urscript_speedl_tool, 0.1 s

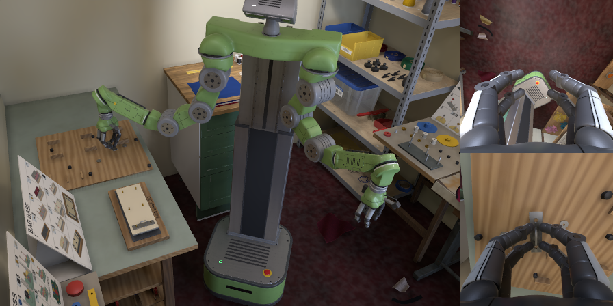R -511 1132 1549, -1 100 1, -72 0 -70, 6, tips 18 -10 147, 18 12 146, -18 11 147, -18 -13 147. L 559 1085 1068, 0 100 0, -72 0 -69, 40, tips 18 28 147, 18 -28 146, -18 -28 146, -18 28 146. Base. Camera 2031, 3 60 80, 100 -4 0

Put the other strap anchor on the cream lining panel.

speedl(in_tool([0.173, 0.066, -0.001, 0.01, -0.02, -0.67]), a=5) # right
rq_move(255) # right
set_thumb([0.000, 0.000, 0.000]) # right
set_index([0.000, 0.000, 0.000]) # right
set_middle([0.000, 0.000, 0.000]) # right
set_ring([0.000, 0.000, 0.000]) # right
speedl(in_tool([0.000, 0.000, 0.000, 0.00, 0.00, 0.00]), a=5) # left
rq_move(175) # left
set_thumb([0.000, 0.000, 0.000]) # left
set_index([0.000, 0.000, 0.000]) # left
set_middle([0.000, 0.000, 0.000]) # left
set_ring([0.000, 0.000, 0.000]) # left
set_base([0.000, 0.000, 0.00])
